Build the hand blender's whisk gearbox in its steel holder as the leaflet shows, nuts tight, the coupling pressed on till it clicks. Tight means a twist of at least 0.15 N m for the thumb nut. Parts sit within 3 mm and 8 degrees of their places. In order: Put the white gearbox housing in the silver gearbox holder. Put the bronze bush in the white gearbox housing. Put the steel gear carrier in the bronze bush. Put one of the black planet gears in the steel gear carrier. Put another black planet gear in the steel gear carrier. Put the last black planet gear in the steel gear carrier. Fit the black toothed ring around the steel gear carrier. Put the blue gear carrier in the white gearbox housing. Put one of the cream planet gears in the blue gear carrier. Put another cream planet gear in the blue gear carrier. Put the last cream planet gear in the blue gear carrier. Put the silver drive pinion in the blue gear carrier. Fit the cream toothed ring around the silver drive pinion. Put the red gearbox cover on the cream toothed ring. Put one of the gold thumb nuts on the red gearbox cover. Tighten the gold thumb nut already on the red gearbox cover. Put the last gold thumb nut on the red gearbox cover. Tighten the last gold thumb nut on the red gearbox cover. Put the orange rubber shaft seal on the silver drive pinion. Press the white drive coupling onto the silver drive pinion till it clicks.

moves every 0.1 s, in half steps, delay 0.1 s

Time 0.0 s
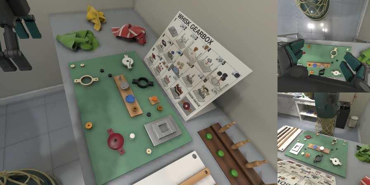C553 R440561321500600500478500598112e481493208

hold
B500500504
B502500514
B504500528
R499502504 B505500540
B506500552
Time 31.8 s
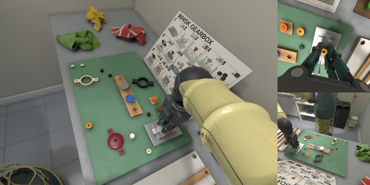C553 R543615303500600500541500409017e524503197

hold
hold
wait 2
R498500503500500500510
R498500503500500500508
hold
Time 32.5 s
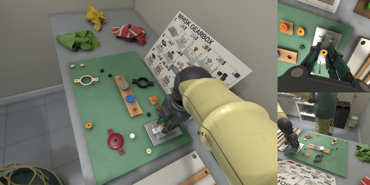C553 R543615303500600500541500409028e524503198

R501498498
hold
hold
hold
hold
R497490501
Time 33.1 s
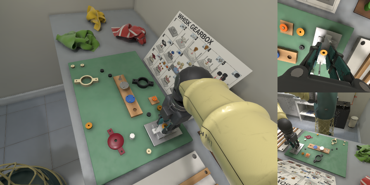C553 R543615303500600500541500409025e524503198

R498484499500500500481
R500486500
hold
hold
hold
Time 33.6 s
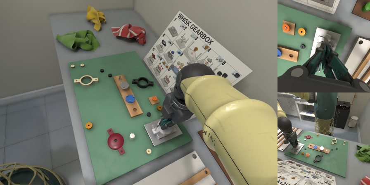C553 R543613303500600500541500409003e523502197

hold
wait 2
R497504501
R497506501
R500506500
R500506500
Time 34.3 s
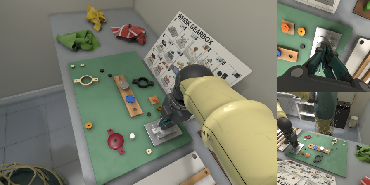C553 R543614303500600500541500409003e523502197

R500506500
R499506502
hold
hold
R497506501
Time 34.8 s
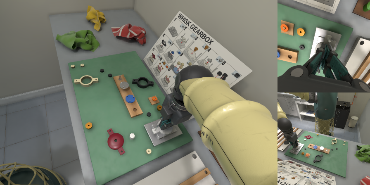C553 R543614303500600500541500409000e524502197

hold
hold
R497500501
R497496501500500500524
hold
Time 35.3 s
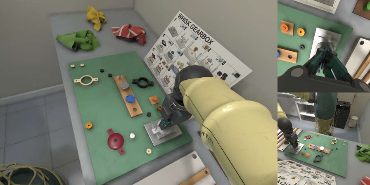C553 R543614303500600500541500409000e523502197

hold
R500498500
hold
hold
hold
hold
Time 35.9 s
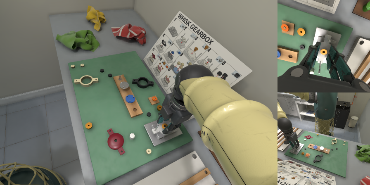C553 R543614303500600500541500409030e523502197

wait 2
R497504498
R495508497
hold
R497502501
R497500501500500500492
hold
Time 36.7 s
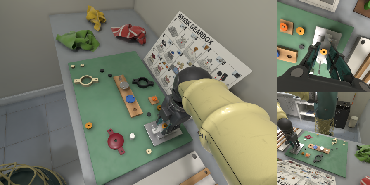C553 R542615303500600500541500409030e524502197

R500498500
hold
R500498500500500500494
hold
hold
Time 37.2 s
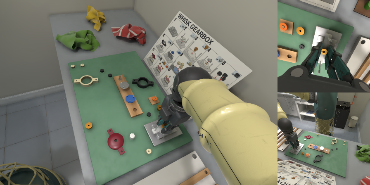C553 R542615303500600500541500409018e524502197

hold
R499498502
R501496503
R503496502
R503496502
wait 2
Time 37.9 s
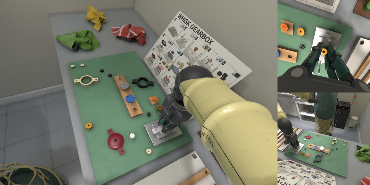C553 R543614303500600500541500409017e524502197

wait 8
R499500502
R499502502
R499504502
R499504502
hold
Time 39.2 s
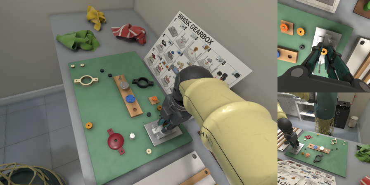C553 R543615303500600500541500409017e524502197

hold
hold
hold
hold
R499502502
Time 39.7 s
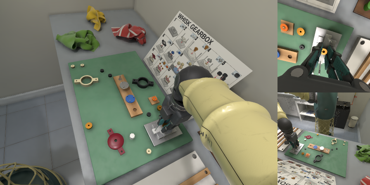C553 R543615303500600500541500409017e524502197

R499500502500500500508
hold
hold
R498498499
hold
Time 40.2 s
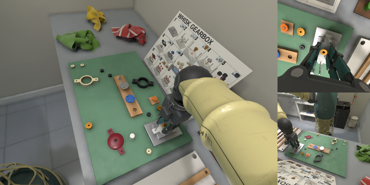C553 R543615303500600500541500409025e524502198

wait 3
R498502499
R496502499500500500497
R497502501
hold
R500500500500500500494
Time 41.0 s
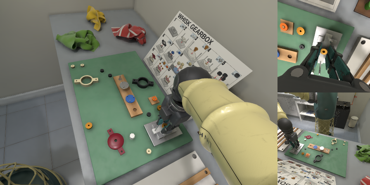C553 R542615303500600500541500409022e524502197

hold
hold
hold
R500496500
R502494501
R502494501
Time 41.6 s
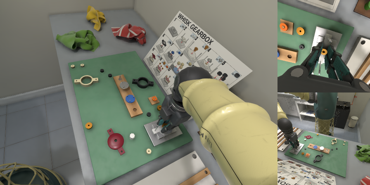C553 R543615303500600500541500409018e524503197

R503494499
hold
hold
R499500502500500500494
hold
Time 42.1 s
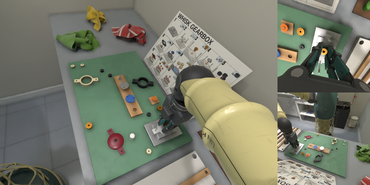C553 R543614303500600500541500409018e523502197

hold
hold
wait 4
R496498502
hold
R496502502
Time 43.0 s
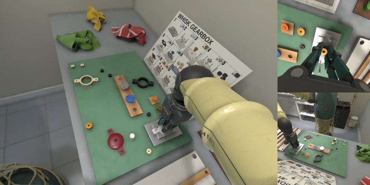C553 R543614303500600500541500409017e523502197

R500504500
R500504500
R499502502
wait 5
R497502501
hold
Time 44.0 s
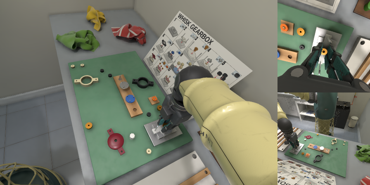C553 R543615303500600500541500409017e524502197

hold
R497500501
R497498501
hold
hold
R500498500
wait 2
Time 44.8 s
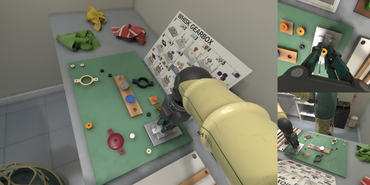C553 R543615303500600500541500409017e524503197

hold
R498500499500500500510
R498500499500500500508
hold
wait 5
R499478502
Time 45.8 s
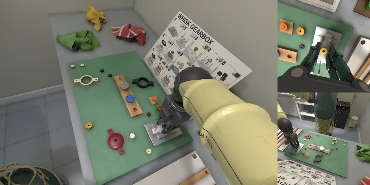C553 R543615303500600500541500409025e524503197

R499458502
R497442501
R494440506500502500527
R477456528500508500500
R457478551498514499500
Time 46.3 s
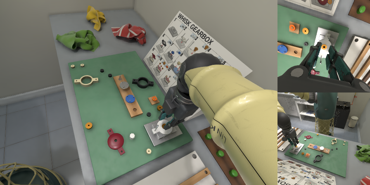C553 R542604303500600500541501409025e522498194

R442496567498518499500
R433506578500522500500
R429514580500522500500
R430518581500522500500
R430520581502522501500
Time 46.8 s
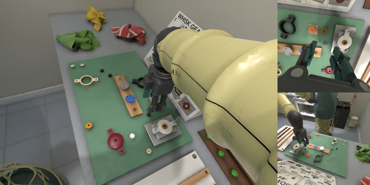C553 R526603321500600499524499403052e517492214

R430518581502522501500
R433516578502522501500
R436516573503520499500
R446514560501518498500
R458512546500514500500
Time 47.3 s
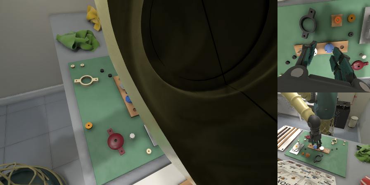C553 R508608343500600500503500400052e510491238

R473512530502508501500
R487514516502504501500
R496508507
hold
hold
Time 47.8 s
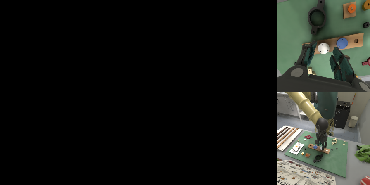C553 R501612350500600500495500400052e507492247

hold
hold
R501500498
hold
hold
hold
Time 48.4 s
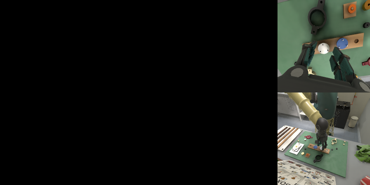C553 R501612350500600500495500400052e507492247

R500514500
R501528498
R500530500
R500524500
R500512500
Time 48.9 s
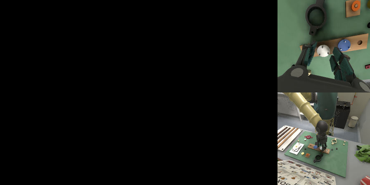C553 R501617350500600500496500400052e508494248

hold
hold
R497500501500500500491
hold
hold
hold
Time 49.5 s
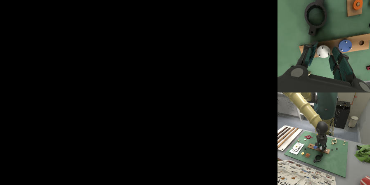C553 R501618350500600500495500400043e508495249

R500498500500500500490
hold
R501500498
hold
hold
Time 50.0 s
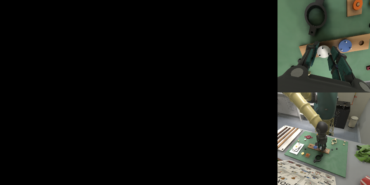C553 R501618350500600500495500400039e508495249

hold
R500484500
R500468500
R502460497
R508462488500496500500
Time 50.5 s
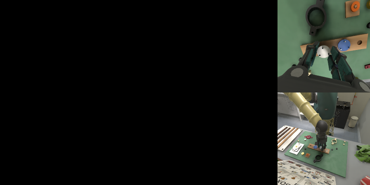C553 R502615350500600500495500400038e508493247

R524466470500490500500
R542472451500484500500
R554474435500480500500
R560474430500478500500
R561474428498476499500
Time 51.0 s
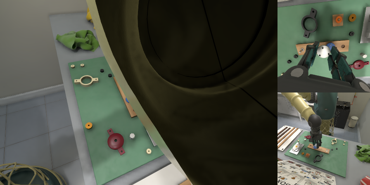C553 R510606340500600501507501400038e512491233

R563474426498476499500
R564474424498478499500
R565472423498478499500
R564474424497478501500
R560478430499478502500
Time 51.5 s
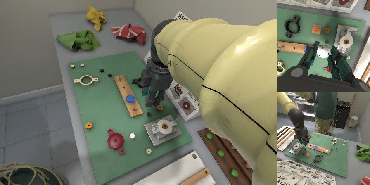C553 R528599319500600500529500404038e518492209

R553486437500480500500
R546498444498482499500
R530516465498488499500
R514536485498494499500
R505546496
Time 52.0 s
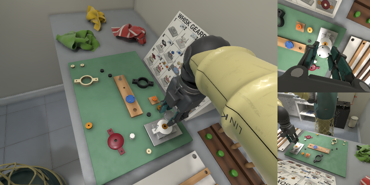C553 R542597303499600500545501411038e521497193

R500546500
R497534501
R497524501
R498512499
R499502502
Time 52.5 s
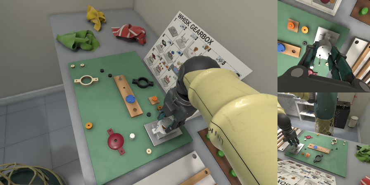C553 R543608303500600500546500411038e523500195

hold
hold
hold
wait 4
R499504502
R500508500
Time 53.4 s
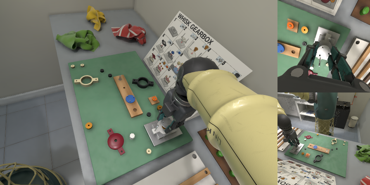C553 R543608303500600500546500411038e523501195

R501508498
R500504500
hold
hold
hold
hold
